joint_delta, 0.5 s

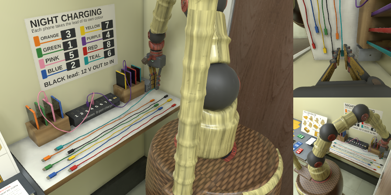R joints 34 32 29 82 0 36 55, 552 -354 69, 1 -1 -100, 100 2 1, 12. Torso joints 260. Base. Camera -239 533 695, 60 -62 -51, -72 -70 0

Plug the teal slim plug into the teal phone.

R501414451516502625498499 B500500500
